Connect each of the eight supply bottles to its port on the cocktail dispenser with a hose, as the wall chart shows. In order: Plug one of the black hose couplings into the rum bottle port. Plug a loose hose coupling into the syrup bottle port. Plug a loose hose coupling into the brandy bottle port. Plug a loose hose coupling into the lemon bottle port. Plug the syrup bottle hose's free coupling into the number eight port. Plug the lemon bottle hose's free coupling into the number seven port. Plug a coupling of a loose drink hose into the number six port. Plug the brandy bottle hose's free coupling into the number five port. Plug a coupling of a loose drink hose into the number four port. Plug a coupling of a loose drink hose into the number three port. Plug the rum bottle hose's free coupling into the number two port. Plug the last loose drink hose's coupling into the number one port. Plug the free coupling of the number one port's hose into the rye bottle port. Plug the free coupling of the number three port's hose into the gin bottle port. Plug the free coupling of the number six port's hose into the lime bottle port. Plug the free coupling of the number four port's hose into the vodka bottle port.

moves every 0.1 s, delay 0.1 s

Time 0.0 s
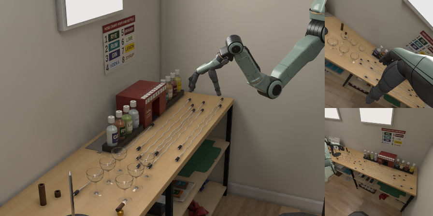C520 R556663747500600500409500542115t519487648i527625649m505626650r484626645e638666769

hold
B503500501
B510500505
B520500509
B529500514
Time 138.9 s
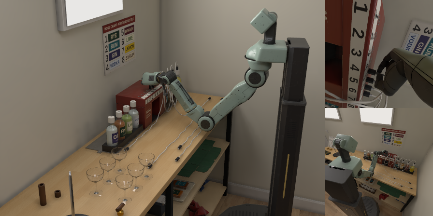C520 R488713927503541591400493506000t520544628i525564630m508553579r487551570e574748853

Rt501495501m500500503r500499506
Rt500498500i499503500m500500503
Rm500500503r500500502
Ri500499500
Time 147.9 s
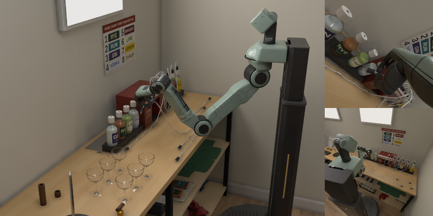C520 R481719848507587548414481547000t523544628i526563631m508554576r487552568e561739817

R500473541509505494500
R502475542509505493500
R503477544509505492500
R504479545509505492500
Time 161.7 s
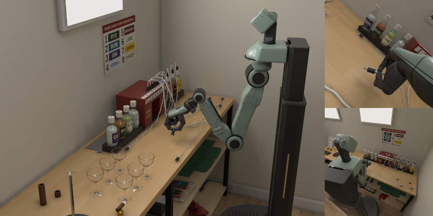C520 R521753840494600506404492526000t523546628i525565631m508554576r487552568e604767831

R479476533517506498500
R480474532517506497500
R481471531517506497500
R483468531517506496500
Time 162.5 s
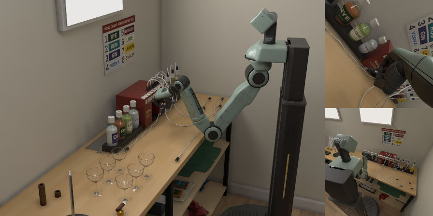C520 R508729868510587548409489539000t523547628i525565631m508554576r487552568e576753831

R487463531513508492500
R484465533513508491500t500506497i501494497
R481468535512508491500t500504498i501495498m500500501r500499501
R478474536511508490500t500503498i501496498m500499502r500499502
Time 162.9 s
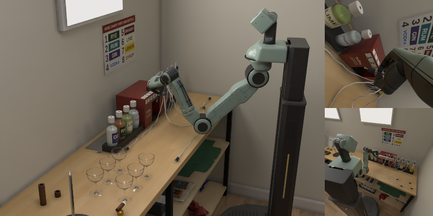C520 R502712882527574562413491548000t523547628i525565631m508554576r487552567e562741833

R474481538511508489500t500504498m500499503r500499503
R472489536511508489500i501495497m500499503r500499502
R473497531510507490500t500505498
R475502526509506492500t500506497i501494496m500501500
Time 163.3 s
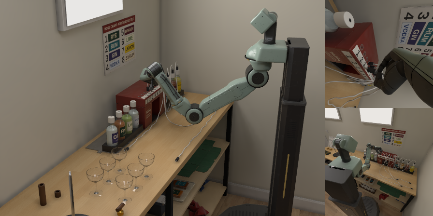C520 R493703898547558567419497559000t523546628i525565631m508553579r487551570e552728838

R479506521508505493500i501493496m500501499r500501499
R483510516506505493500t500507497m500501498r500501498
R487511510505504494500m500500498
R491509506504503496500m500500498r500500498
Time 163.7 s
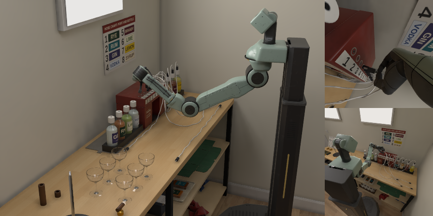C520 R484704908561542567426500568000t523547628i525565631m508554578r487551569e546717841

R496506502t500506497
Rt500505497i501494497m500500499
Rt500503498i501496498
Rt500503499m500500501r500500501
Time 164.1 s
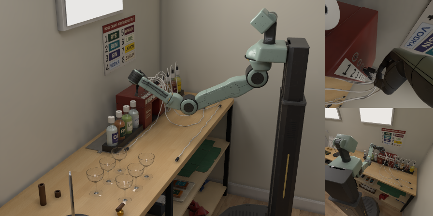C520 R482706909564539566428500569000t523547628i525565631m508554576r487551568e545717841

hold
R500501501501500500500m500500502r500500502
R500504501503500501500
R500506500503500502500
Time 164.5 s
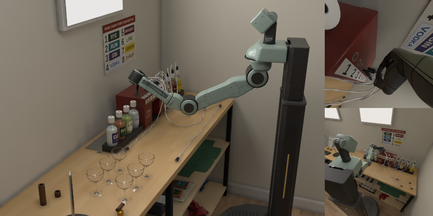C520 R482706909563539567427500569000t523546629i525565631m508554577r487551569e545717841

R500506499502500501500
R500505500
R500505500
R500505501
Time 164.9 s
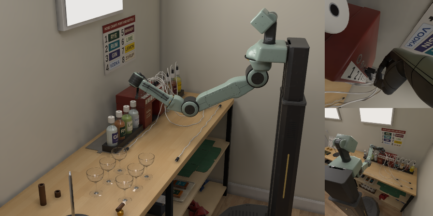C520 R482709909563538568428496569000t523546629i525565631m508554578r487551570e547719840

hold
Rt500504498
Ri501495497m500500499r500500499
R500502500t500505498
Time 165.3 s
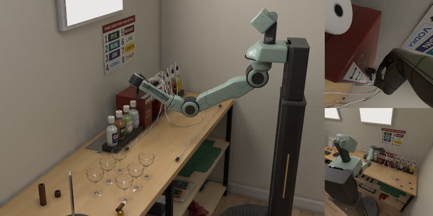C520 R482709909563538568428496569000t523547629i525566631m508554578r487551570e547720841

R500503500i501494497
R500507500t500506497
R500511500t500507497i501493496
R500514500m500500499r500500499
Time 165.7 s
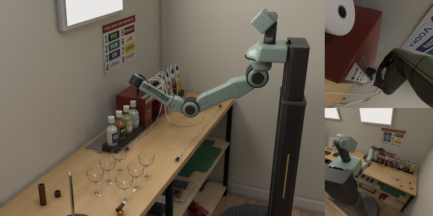C520 R482711909563538568428496569000t522547628i525565631m508554577r487551569e547721840

R500516500
R499519500
R499519501t504507497m500500499
R500516501
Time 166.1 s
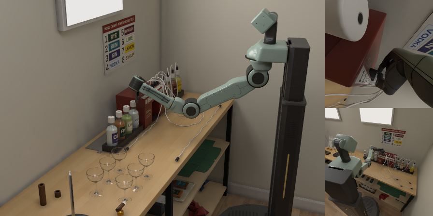C520 R482714909562538568428495569000t518547628i525566631m508554576r487551568e548722840

R500516501
hold
hold
R499511501
R500505501
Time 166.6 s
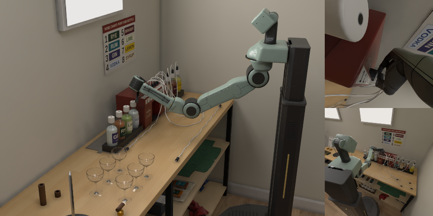C520 R482714909562539568428495569000t518547628i525567631m509554576r487551568e548722840

R500501502
R500499501r500501500
R500499501t504503498i501496497m500500503r500500502
Rt504496500i500504499m500499507r500497507
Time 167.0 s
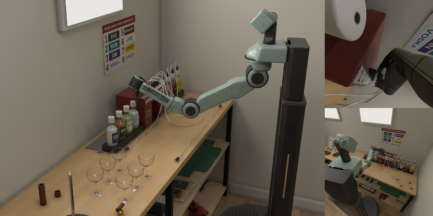C520 R482713909563538568428496569000t519547628i525566631m509554576r487552568e548722840

Rt503491501i499509500m499499512r500498508
Rt502491501i498510501m499499510r500499507
R500500500i499506501m500500507r500499506
Rt500498500r500499504
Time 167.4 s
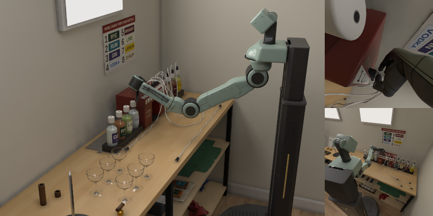C520 R482713909563538568428496569006t522538629i524575631m508552588r487549577e548721840

Rm500500501
hold
hold
R494492492499499502500t500497500i500503500
R489484483497498504500t500493500i499506500
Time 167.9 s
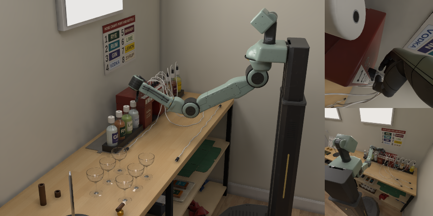C520 R482713909563538568428496569008t522537629i524575631m508552589r487548580e548721840

R490482476494495508500t500490502i499509500
R495486471492493512500t500489502i499511500
R500491465491493514500t499489503i498511503
R502495460491493515500t497489508i497511509
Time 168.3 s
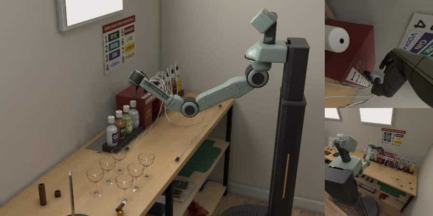C520 R478707898551553568423492563025t522526631i523587631m508552590r487548580e547721835

R504499456491493515500t496490513i497510513
R506502453490493514500t498492514i499506514
R508505453490494513500t502490510i500508509
R509508453490494513500t503490505i500510505
